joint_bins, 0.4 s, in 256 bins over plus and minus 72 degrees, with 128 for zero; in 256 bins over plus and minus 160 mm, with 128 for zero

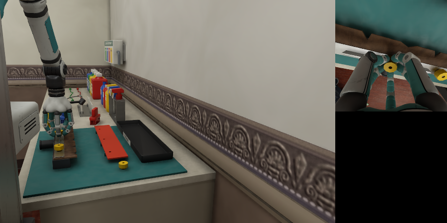R joints 7 37 110 0 33 -160, 555 -59 74, 0 0 -100, -89 45 0, 23, tips 0 -20 146, 16 -9 146, 10 15 145, -14 16 147, -20 -5 147. Torso joints 739. Camera -501 -309 411, 96 -17 -23, -17 -99 3

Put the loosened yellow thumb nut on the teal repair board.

128 127 128 128 129 122 15 128 128 128 130 127 131 131 127 130 130 129 127 128 132 126 128
